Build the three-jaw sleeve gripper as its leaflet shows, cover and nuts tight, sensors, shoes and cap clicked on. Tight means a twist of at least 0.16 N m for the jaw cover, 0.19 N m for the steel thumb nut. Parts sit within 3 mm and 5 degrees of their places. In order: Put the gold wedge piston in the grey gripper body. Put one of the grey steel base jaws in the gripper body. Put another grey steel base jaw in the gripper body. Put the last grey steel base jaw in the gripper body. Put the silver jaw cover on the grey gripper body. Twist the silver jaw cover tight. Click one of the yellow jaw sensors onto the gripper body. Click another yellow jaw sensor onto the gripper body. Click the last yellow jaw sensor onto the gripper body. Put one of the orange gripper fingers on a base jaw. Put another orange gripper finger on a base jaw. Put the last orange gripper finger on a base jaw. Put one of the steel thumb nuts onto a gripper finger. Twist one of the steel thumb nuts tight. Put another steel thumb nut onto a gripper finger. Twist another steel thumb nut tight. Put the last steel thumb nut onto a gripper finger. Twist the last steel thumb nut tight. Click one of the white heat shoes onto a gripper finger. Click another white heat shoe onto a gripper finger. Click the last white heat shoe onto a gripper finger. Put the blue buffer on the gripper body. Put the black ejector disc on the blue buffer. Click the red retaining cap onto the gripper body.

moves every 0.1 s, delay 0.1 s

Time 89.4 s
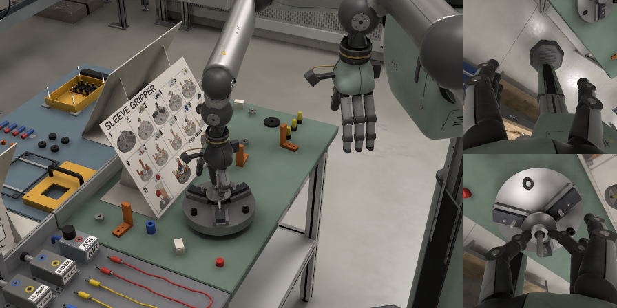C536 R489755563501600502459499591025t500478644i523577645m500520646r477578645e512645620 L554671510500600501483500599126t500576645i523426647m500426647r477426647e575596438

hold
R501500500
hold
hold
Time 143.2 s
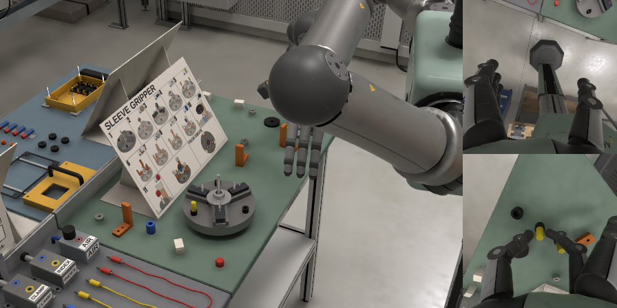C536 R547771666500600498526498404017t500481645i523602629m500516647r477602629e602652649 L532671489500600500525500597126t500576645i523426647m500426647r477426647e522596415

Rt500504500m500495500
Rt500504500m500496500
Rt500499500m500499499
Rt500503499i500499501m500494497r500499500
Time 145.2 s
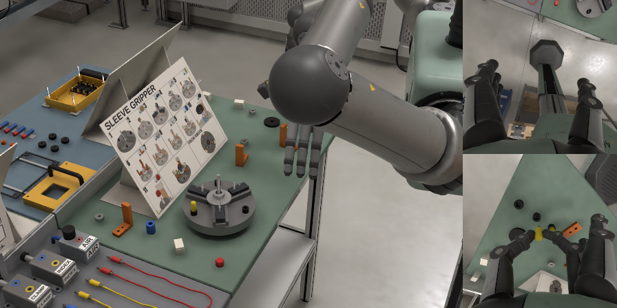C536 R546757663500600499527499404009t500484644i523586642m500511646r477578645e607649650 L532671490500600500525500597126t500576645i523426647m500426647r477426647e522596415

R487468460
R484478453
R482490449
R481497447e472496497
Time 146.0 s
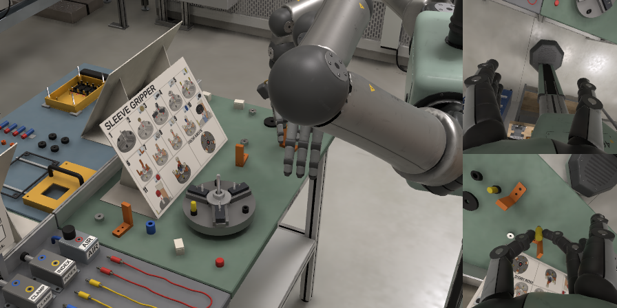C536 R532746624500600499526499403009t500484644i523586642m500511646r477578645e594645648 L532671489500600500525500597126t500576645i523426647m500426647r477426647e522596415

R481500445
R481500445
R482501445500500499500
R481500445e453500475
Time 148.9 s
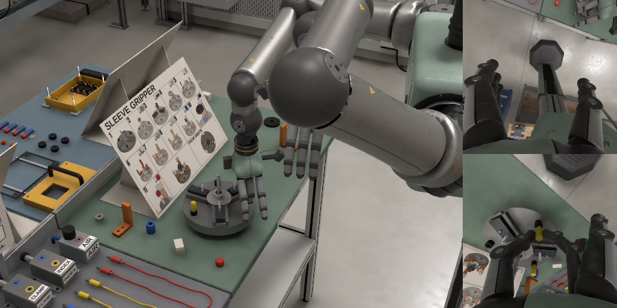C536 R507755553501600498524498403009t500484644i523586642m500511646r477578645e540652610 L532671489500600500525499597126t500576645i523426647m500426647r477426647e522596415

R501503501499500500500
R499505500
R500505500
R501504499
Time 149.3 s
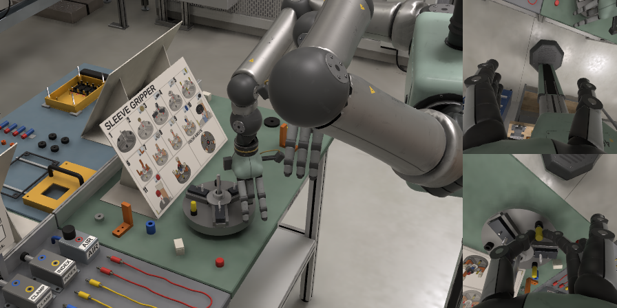C536 R507757553502600497524496403009t500484644i523586642m500511646r477578645e541653611 L532671489500600500525500597126t500576645i523426647m500426647r477426647e522596415

R501502500
hold
hold
hold
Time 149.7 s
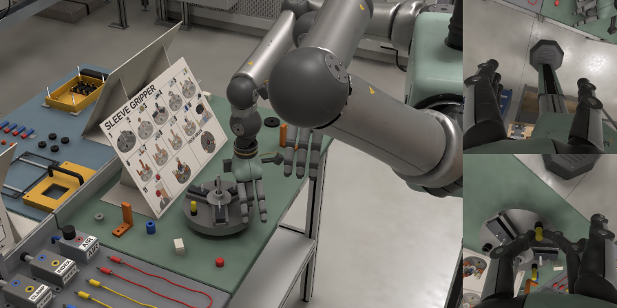C536 R506758553502600497524496403009t500484644i523586642m500511646r477578645e541654611 L532671489500600500525499597126t500576645i523426647m500426647r477426647e522596415

R502500500t500515493i500502498m500479489r500503499
R501501500t500524487i500503498m500465478r500504498
R501502500t500528484i500501499m500460472r500502499
R501502499t500528484i500497502m500459471r500499501
R502504500t500528484m500458470
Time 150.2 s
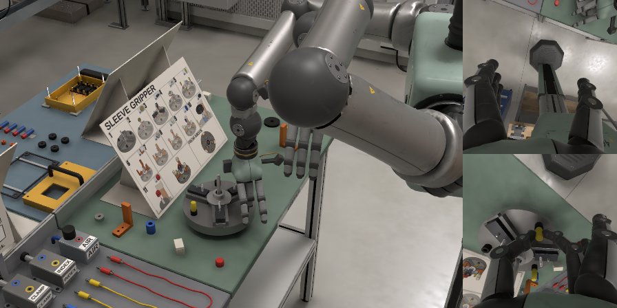C536 R507759553502600497524496403007t500486643i523588640m500510646r477581643e541655611 L532671489500600500525499597126t500576645i523426647m500426647r477426647e522596415

R501507500i500496502r500498501
R501508500i500498501r500498501
R502510500
Ri500498501m500458469
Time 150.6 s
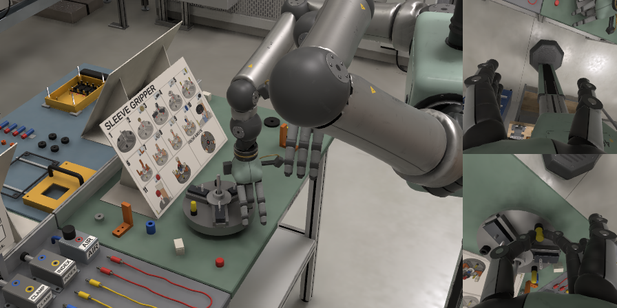C536 R506760553501600497524496403006t500487643i523584643m500511646r477579645e541656610 L532671489500600500525499597126t500576645i523426647m500426647r477426647e522596415

R502509500
hold
hold
R502504500
R502499500
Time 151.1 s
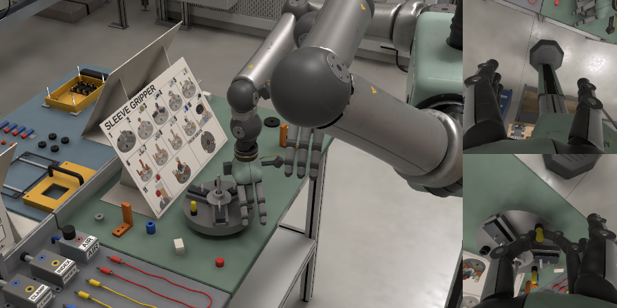C536 R506760553501600497524496403006t500487643i523582644m500511645r477578645e541656610 L533671489500600500525500597126t500576645i523426647m500426647r477426647e522596415

R502497500
R502495500
R502494500
hold
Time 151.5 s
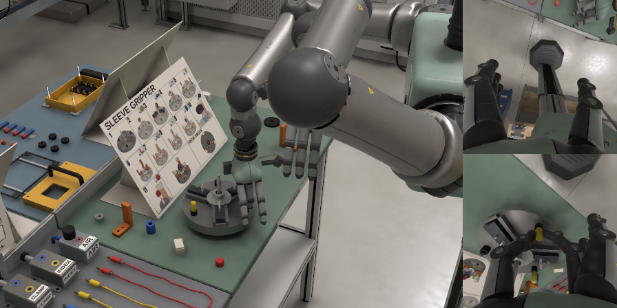C536 R506760553502600497524496403006t500486643i523582644m500510646r477578645e541656611 L532671489500600500525500597126t500576645i523426647m500426647r477426647e522596415

hold
hold
R501497500t500522489i500499500m500466479
R501499500t500508497m500487495
Rt500499500i500501500m500500501
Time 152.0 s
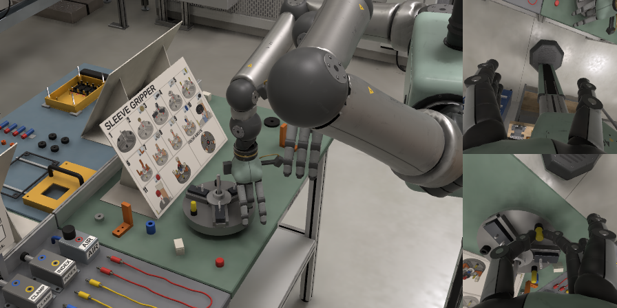C536 R506760553502600497524496403006t500486643i523581644m500510646r477578645e541656611 L532671489500600500525499597126t500576645i523426647m500426647r477426647e522596415

Ri500501500m500501500
Rt500500499
Rt500500499m500500499
Rt500498499m500502499
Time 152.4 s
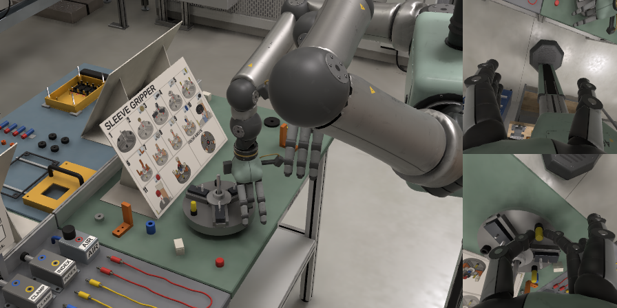C536 R507760553502600497524496403011t500484644i523582644m500513647r477578645e541656611 L532671489500600500525499597126t500576645i523426647m500426647r477426647e522596415

Rt500494500i500507496m500507499r500508496
Rt500492501i500511493m500509500r500515491
Rt500495501i500511493m500506500r500519488
R501493500t500498501i500511492m500502501r500515490
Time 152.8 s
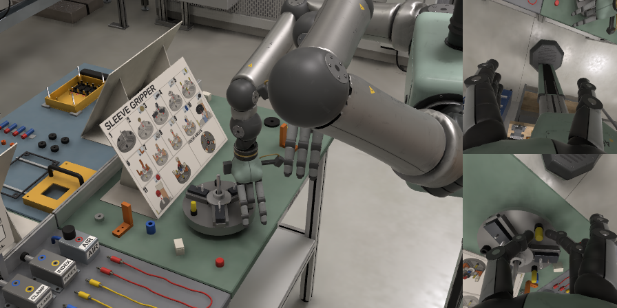C536 R507760553502600497524496403021t500479644i523587641m500518646r477584642e541656611 L532671489500600500525500597126t500576645i523426647m500426647r477426647e522596415

R501482500t500501501i500510492r500511492
R504475507i500509493
R510473523500499500500r500504497
R515478539500498500500t500499500m500501500e523483531
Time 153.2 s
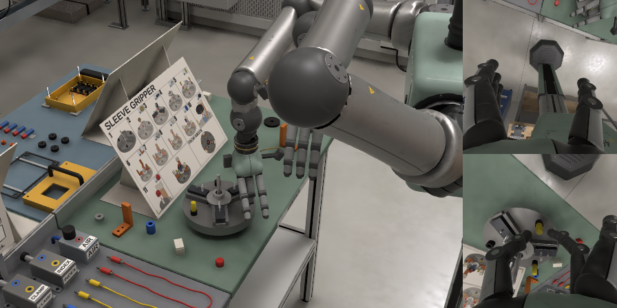C536 R507753555501600497524497403025t500478645i523600632m500520647r477600631e542652613 L532671489500600500525499597126t500576645i523426647m500426647r477426647e522596415

R518489550500497500500t500499500e531487535
R520497554500497500500e535493536
R520501556500497500500e539497533
R520501555500497500500e540498531
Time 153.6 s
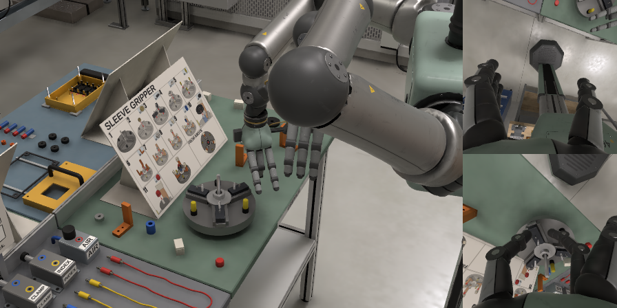C536 R514748574501600497528497404026t500477645i523602629m500521647r477603629e555646628 L532671489500600500525499597126t500576645i523426647m500426647r477426647e522596415

R520502554501497500500e539497526
R521502554501497500500
R520500553501497500500
R520500553501497500500
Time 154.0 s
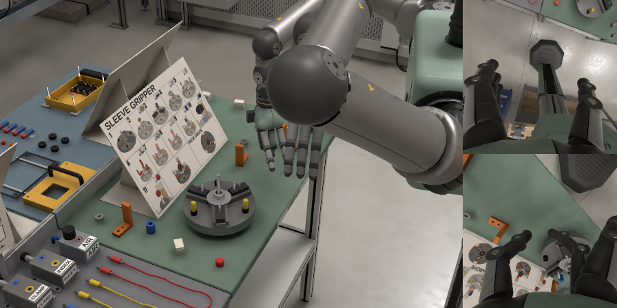C536 R522749599501600497532497405026t500477645i523602629m500521647r477603629e574645640 L532671489500600500525500597126t500576645i523426647m500426647r477426647e522596415

R521501554501496500500
R520502553501497500500
R520501554501497500500
R520501553500497500500
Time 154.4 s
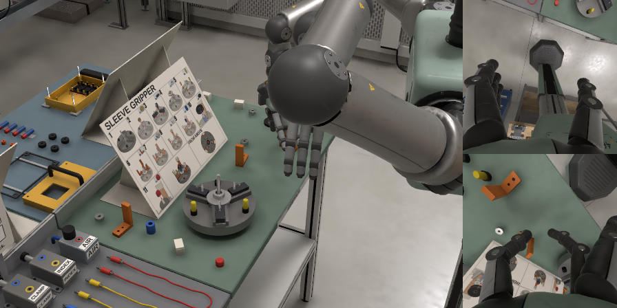C536 R530750622500600498537498407026t500477645i523602629m500521647r477603629e592646647 L532671489500600500525500597126t500576645i523426647m500426647r477426647e522596415

R520502554501497500500
R519506550501497500500e519501503
R517514546501497500500e510501500
R513521536
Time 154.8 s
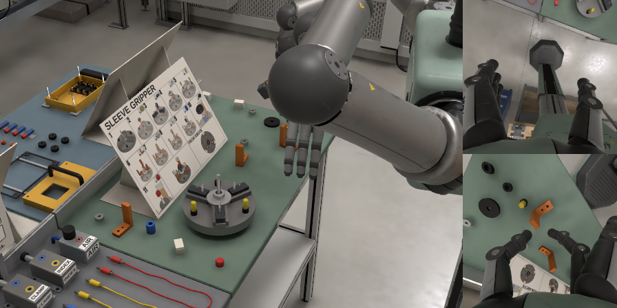C536 R538751643500600498541498409026t500477645i523602629m500521647r477603629e604647649 L532671489500600500525500597126t500576645i523426647m500426647r477426647e522596415

R507524518501499500500
R502521504
R501514499
R501507498
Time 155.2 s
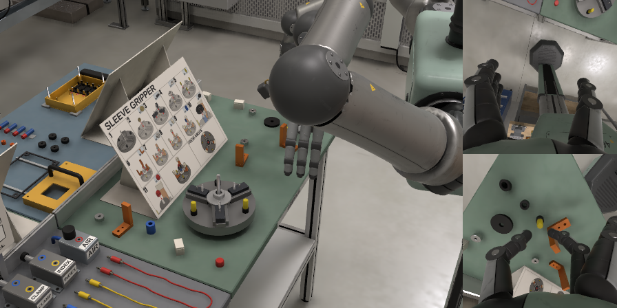C536 R542761656501600498543498410026t500477645i523602629m500521647r477603629e603649649 L532671490500600500525500597126t500576645i523426647m500426647r477426647e522596415

hold
hold
hold
hold
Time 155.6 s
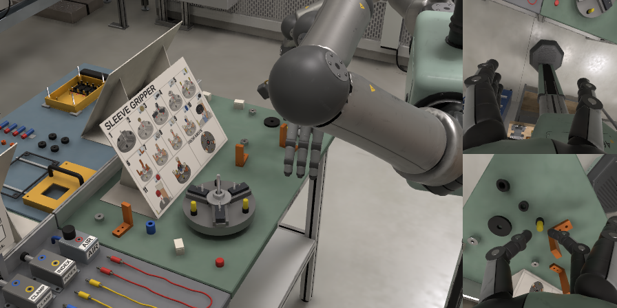C536 R542763656500600498543498410026t500477645i523602629m500521647r477603629e602650649 L532671489500600500525500597126t500576645i523426647m500426647r477426647e522596415

hold
hold
R500498497
hold
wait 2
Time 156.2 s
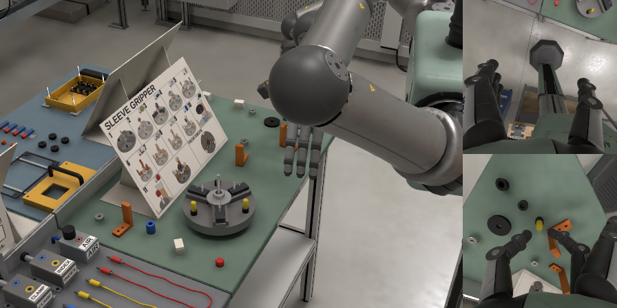C536 R542763655500600498543498410026t500477645i523602629m500521647r477603629e602650649 L532671489500600500525500597126t500576645i523426647m500426647r477426647e522596415

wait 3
R500505499
R500511500
R500513500
R500512500
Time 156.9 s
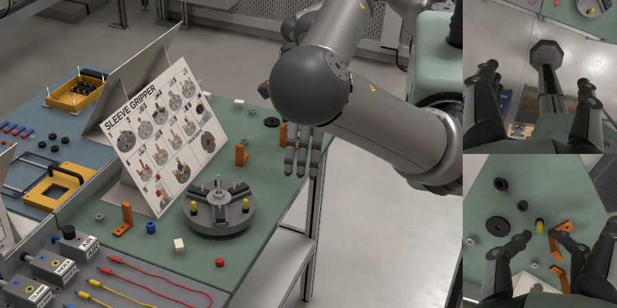C536 R541766655500600498543498410026t500477645i523602629m500521647r477603629e601651649 L532671489500600500525500597126t500576645i523426647m500426647r477426647e522596415

R501509499
R501506499t500502500m500498500
R501503499500501501500t500505500m500495500
Rm500495500
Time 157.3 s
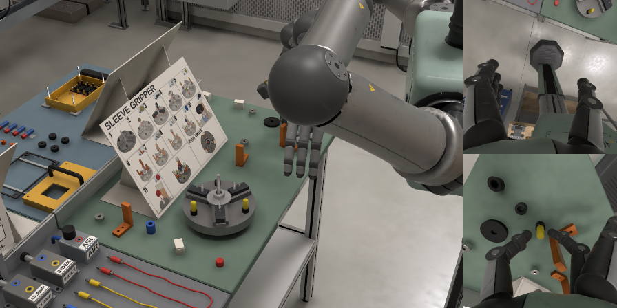C536 R541771656500600498543498410026t500477645i523602629m500521647r477603629e599652648 L532671489500600500525500597126t500576645i523426647m500426647r477426647e522596415

Rt500505500m500495500
R500499499500499500500t500505500m500495500
Rt500505500m500495500
Rt500505500m500495500
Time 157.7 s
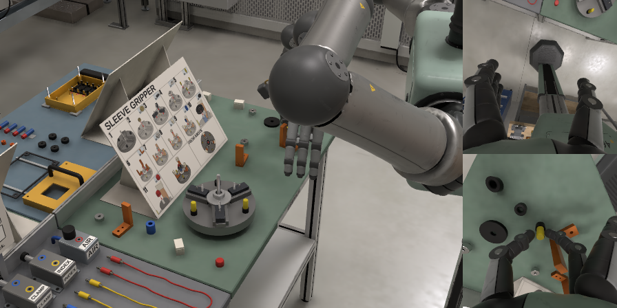C536 R541771656500600498543498410014t500483645i523602629m500515647r477603629e599653648 L532671489500600500525500597126t500576645i523426647m500426647r477426647e522596415

Rt500501500m500497499
Rt500503498i500499501m500492496r500499501
Rt500506497i500496504m500487494r500495504
Rt500508496i500492506m500487494r500492506
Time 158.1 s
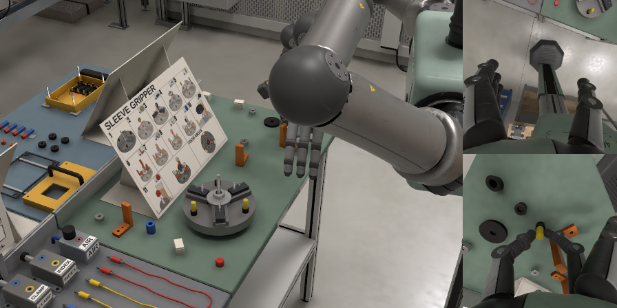C536 R541771656500600498543498410010t500485645i523602630m500513647r477602629e599653648 L532671489500600500525500597126t500576645i523426647m500426647r477426647e522596415

Ri500493506m500488495
Rt500508497i500494505r500494505
Ri500493505r500493504
Ri500494504r500493504
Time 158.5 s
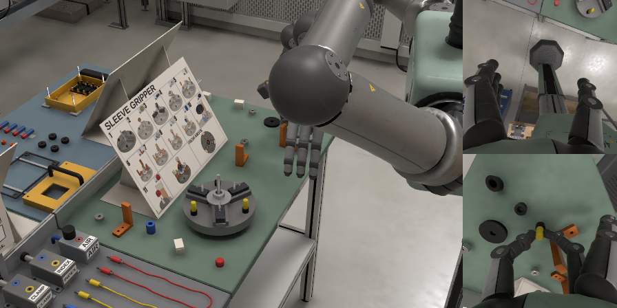C536 R541771656500600498543498410009t500486644i523595636m500512646r477595635e599653648 L532671489500600500525500597126t500576645i523426647m500426647r477426647e522596415

Rr500493504
R501498499i500496503r500493504
R501496499i500495503r500493504
R501493499i500497502r500493504
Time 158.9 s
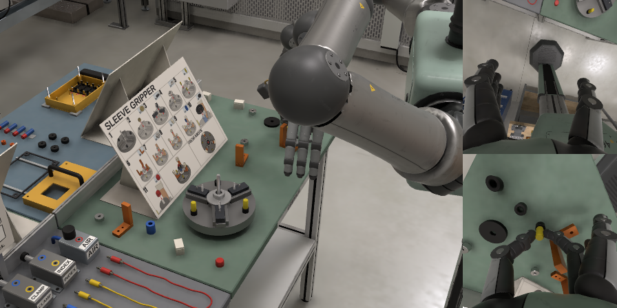C536 R541771656500600498543498410009t500486644i523589640m500512646r477586641e599653648 L532671489500600500525500597126t500576645i523426647m500426647r477426647e522596415

R501489499i500500499r500494503
R501485499i500499500
R501482498
R500478497i500495502
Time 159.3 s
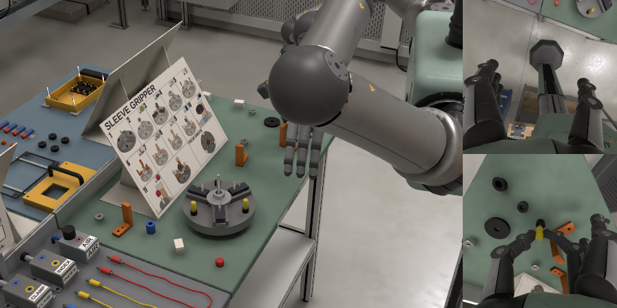C536 R542766656500600498543498410009t500486644i523585642m500512646r477578645e601651649 L532671489500600500525500597126t500576645i523426647m500426647r477426647e522596415

R498467495500499500500
R495460491500496500500i500495502
R488462481500491499500i500496502e495487500
R481470471500487499500e482486498
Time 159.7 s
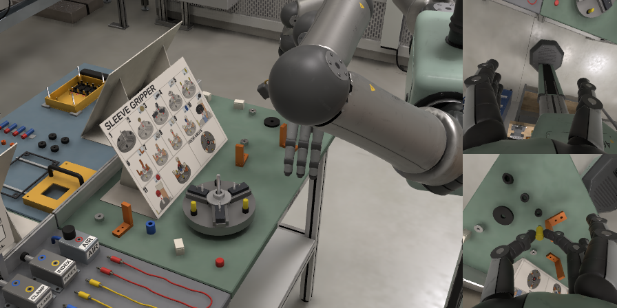C536 R540752653499600498547499412009t500486644i523580644m500512646r477578645e605648649 L532671489500600500525500597126t500576645i523426647m500426647r477426647e522596415

R472481461500482499500
R467494455500478499500
R466500453500477500500
R466500452500477500500
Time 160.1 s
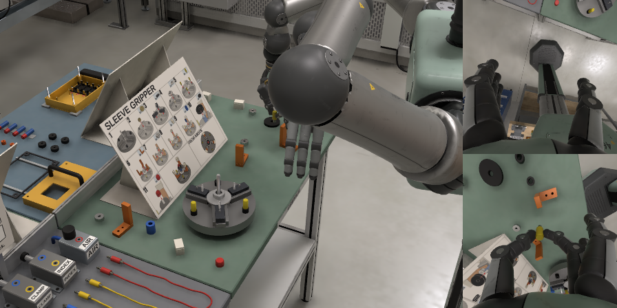C536 R527746636501600498571498429009t500486644i523578645m500512646r477578645e594643648 L532671489500600500525500597126t500576645i523426647m500426647r477426647e521596415

R467500453499477500500
R467500452499476501500e454495480
R467501452500476501500 Le500502500
R466501452500477500500
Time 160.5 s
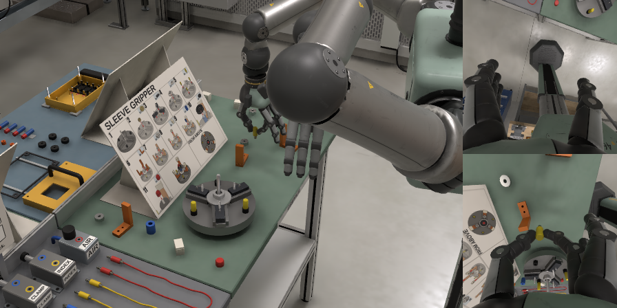C536 R512746615501600498591498459009t500486644i523577645m500512646r477578645e575642641 L532670490500600500525500597126t500576645i523426647m500426647r477426647e521595415

R467501452500477500500e456499471
R466500451499477501500e457497467
R467503452500477501500
R469507455500478501500
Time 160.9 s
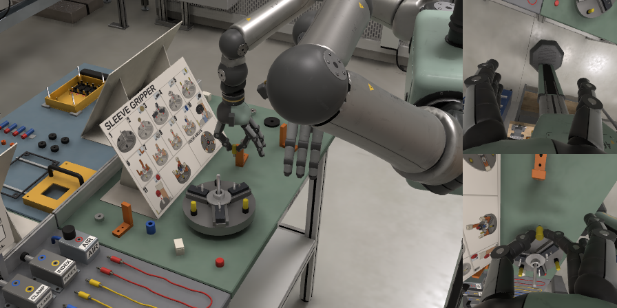C536 R499747597502600498599498488009t500486644i523577645m500512646r477578645e556642628 L532671489500600500525500597126t500576645i523426647m500426647r477426647e522595415

R476511465500483501500
R485513477500489501500
R494511490500495501500
R499508498
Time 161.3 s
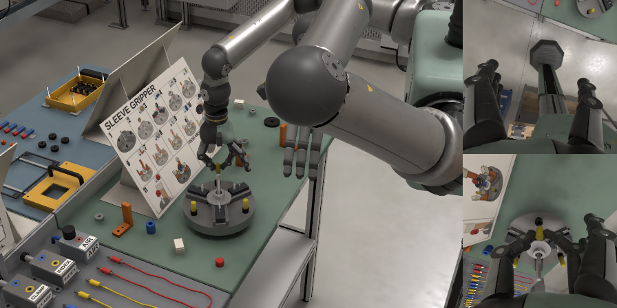C536 R488753581501600498599499515009t500486644i523577645m500512646r477578645e544644615 L532671489500600500525499597126t500576645i523426647m500426647r477426647e522595415

R501504501
hold
hold
hold
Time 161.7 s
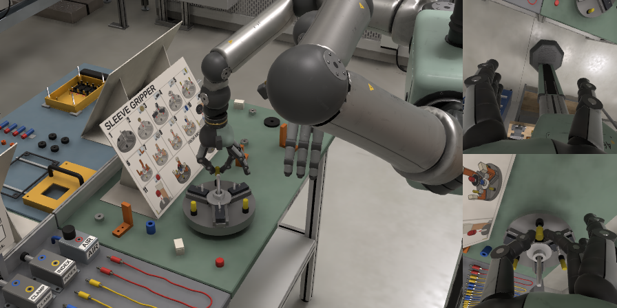C536 R488755581501600498599499515009t500486644i523577645m500512646r477578645e543646614 L532671489500600500525500597126t500576645i523426647m500426647r477426647e522595415

hold
hold
R502499500
R502499501
hold
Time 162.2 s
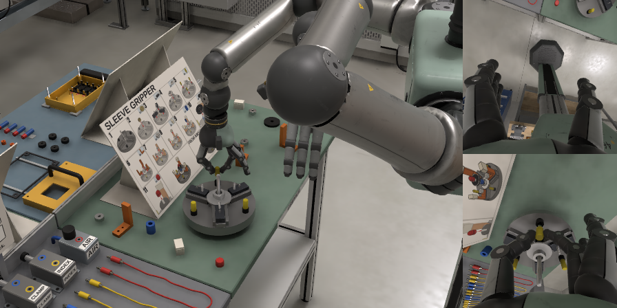C536 R488755581501600498599499515009t500486644i523577645m500512646r477578645e543646614 L532671489500600500525500597126t500576645i523426647m500426647r477426647e522596415

hold
hold
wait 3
R501502501499499500500
R501504502
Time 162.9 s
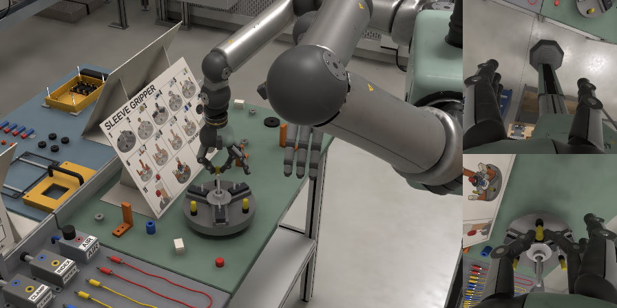C536 R488755582501600498599499516009t500486644i523577645m500512646r477578645e543646615 L532671489500600500525500597126t500576645i523426647m500426647r477426647e522596415

R501505500499500500500
R502505497
R502505498
R501504500
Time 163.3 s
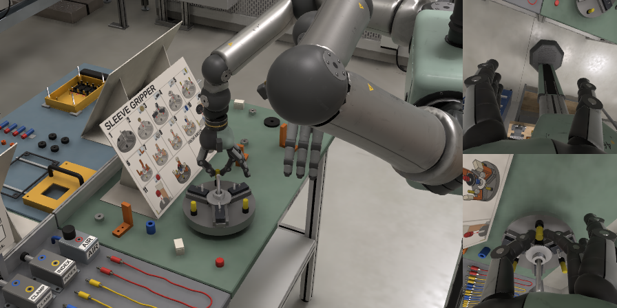C536 R488757582501600497599500516009t500486644i523577645m500512646r477578645e543648615 L532671489500600500525500597126t500576645i523426647m500426647r477426647e522596415

R501502500
R501500500
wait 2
R501500500t500515493i500504498m500478489r500503498
R501501500t500525487i500505498m500464478r500504498
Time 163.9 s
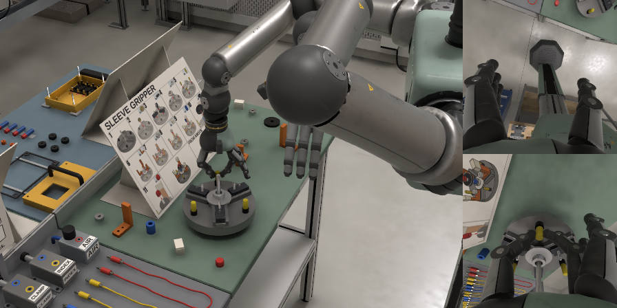C536 R488759582501600497599500516009t500486644i523577645m500512646r477578645e543648614 L532671489500600500525500597126t500576645i523426647m500426647r477426647e522596415

R501501500t500529483i500503499m500459471r500502499
R501502500i500499500
R501505499t500527484m500459472r500498501
R502507500t500526485i500497501
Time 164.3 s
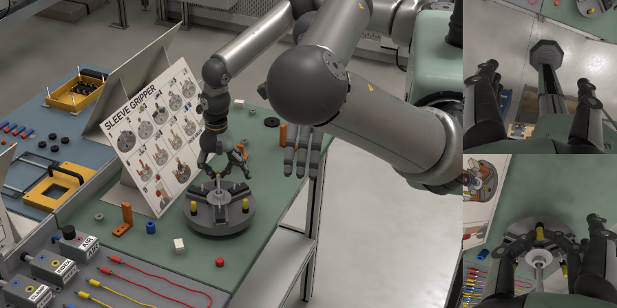C536 R488760582501600497599500516006t500487643i523580644m500512646r477581644e543649614 L532671489500600500525500597126t500576645i523426647m500426647r477426647e522596415

R502508500m500460473r500498501
R502510500t500526485m500458471r500498501
R502510500
Rt500527484m500457469
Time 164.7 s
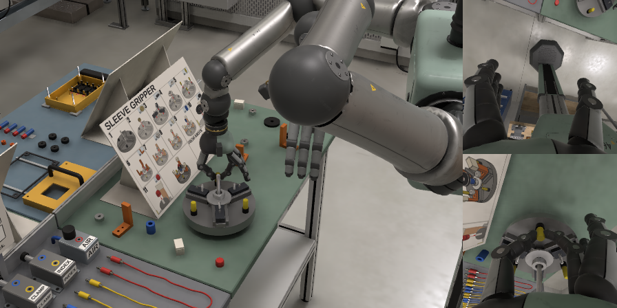C536 R487761581500600497599500516006t500488643i523578645m500512646r477578645e543650614 L533671489500600501525499597126t500576645i523426647m500426647r477426647e521596415

hold
hold
R502504500
R502500500
R502497500
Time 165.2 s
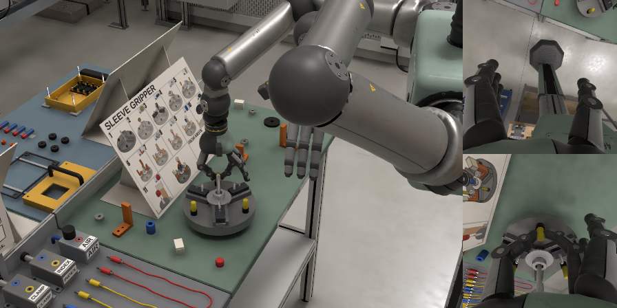C536 R487760581501600497599500516006t500488643i523578645m500512646r477578645e542650613 L532671489500600500525500597126t500576645i523426647m500426647r477426647e521596415

R502495500
R502494500
hold
hold
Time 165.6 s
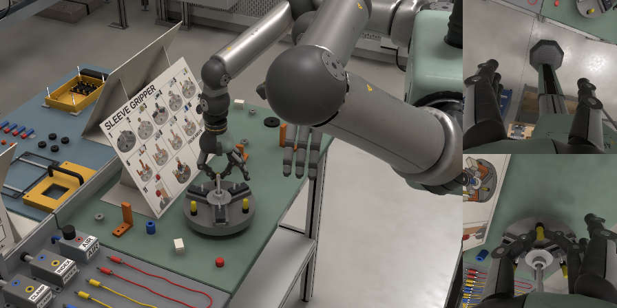C536 R488760582501600497599499516006t500488643i523578645m500512646r477578645e543649614 L532671489500600500525500597126t500576645i523426647m500426647r477426647e522596415

R501497500t500522488m500465479
R501499500t500508497m500487495
Rt500499500m500499500
Rm500500499
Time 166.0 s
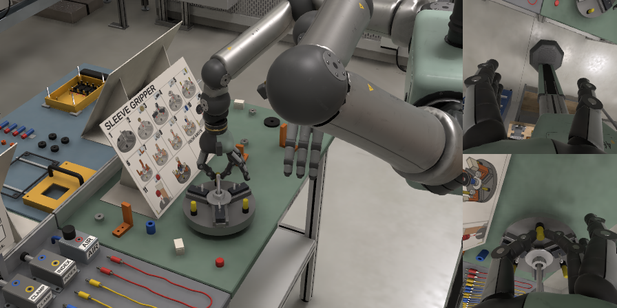C536 R488760582501600497599500516008t500487644i523578645m500513646r477578645e543649614 L532671489500600500525499597126t500576645i523426647m500426647r477426647e522595415

Rt500500499m500500499
Rt500500499m500500499
R502499500t500498500m500502500
Rt500494500i500508496m500506500r500508496
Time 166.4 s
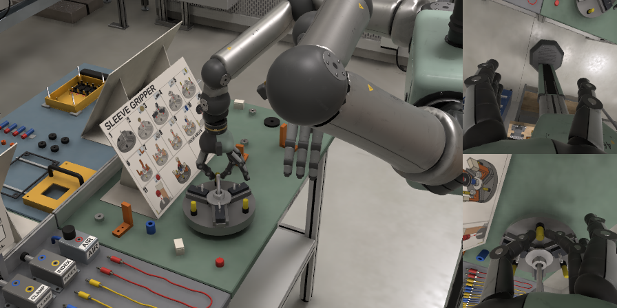C536 R487760582501600497599500516012t500485644i523578645m500514646r477578645e543649614 L532671489500600500525500597126t500576645i523426647m500426647r477426647e522596415

Rt500493500i500516491m500506500r500514492
Rt500494501i500517490r500514492
R501493499t500497501i500515490r500513491
R501481499t500499501i500510492r500511492
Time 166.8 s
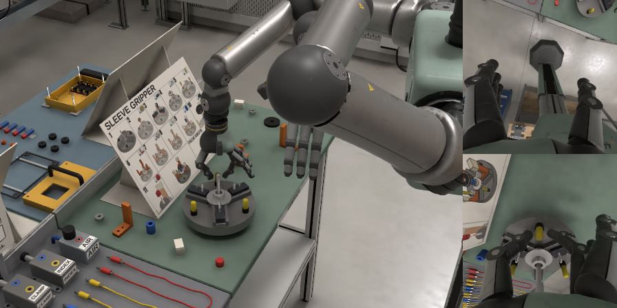C536 R488760582501600497599500516024t500478644i523593636m500520646r477591638e543649614 L532671489500600500525500597126t500576645i523426647m500426647r477426647e522596415

R507473508500503500500i500507495r500509493
R519473523500508500500e519481523
R530480537500512499500i500502498r500504497
R536489545500515499500
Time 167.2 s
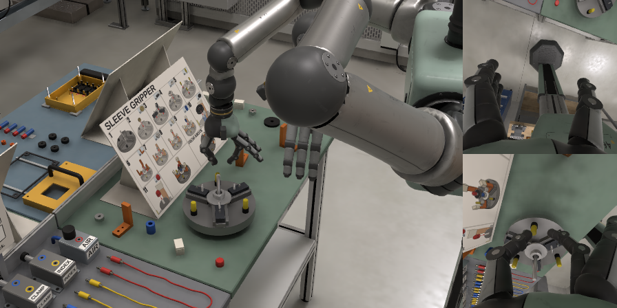C536 R493749588501600497600500508025t500478645i523602630m500520646r477601630e548643620 L532671489500600501525499597126t500576645i523426647m500426647r477426647e522596415

R538497548501516500500
R538499548501517500500
R538499546500516500500
R538499545500516500500
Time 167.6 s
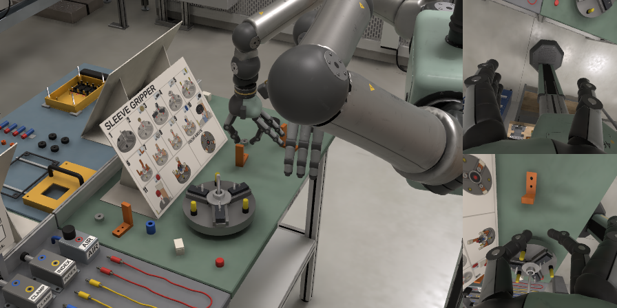C536 R508748609500600498599500483025t500478645i523602629m500520646r477603629e565642635 L532671489500600500525500597126t500576645i523426647m500426647r477426647e522596415

R538499545500516500500
R537499546500516499500e542499517
R538501547501516499500
R537503546501516500500
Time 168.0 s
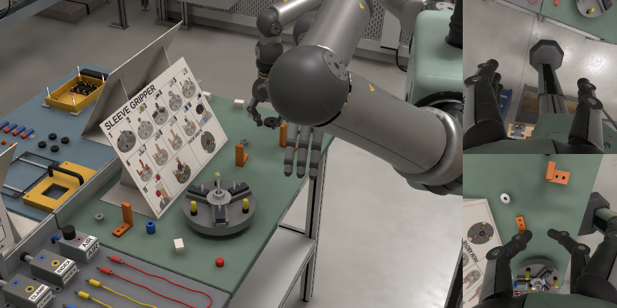C536 R523748627500600498593499463025t500478645i523602629m500520646r477603629e586642645 L532671489500600500525500597126t500576645i523426647m500426647r477426647e522596415

R532507540500514500500
R523512528500510499500
R513512515501506499500
R505510505
